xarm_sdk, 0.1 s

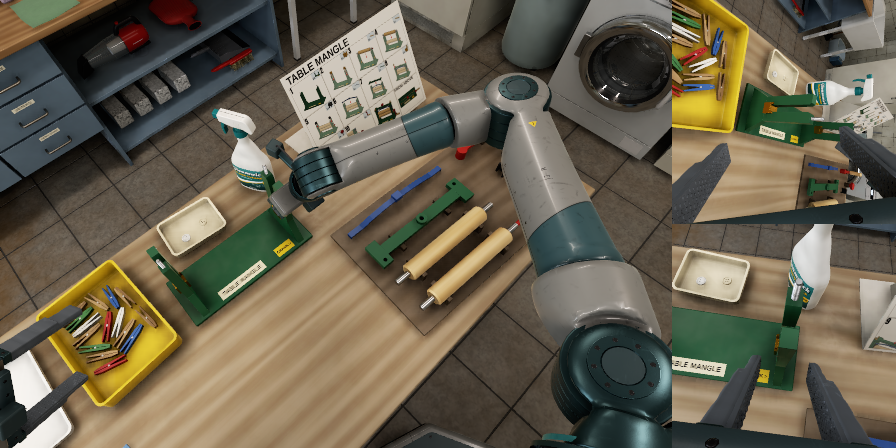R 608 -506 193, 41 -23 -88, -48 -88 0, 54. L 797 -76 299, 1 -79 -62, 1 -62 79, 128. Base. Camera 313 -73 994, 20 -45 -87, -94 -34 -4
right.set_servo_cartesian([608.5, -506.0, 193.1, 179.9, -28.1, -28.7])
right.set_gripper_position(358)
left.set_servo_cartesian([797.3, -75.9, 298.6, 128.1, 0.1, 0.8])
left.set_gripper_position(850)
base.move(0.0, 0.0, 0.0)

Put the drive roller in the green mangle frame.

right.set_servo_cartesian([558.1, -504.6, 200.9, 179.7, -24.9, -20.1])
left.set_servo_cartesian([797.3, -76.2, 298.6, 128.2, 0.1, 0.9])
base.move(0.0, 0.1, 0.0)
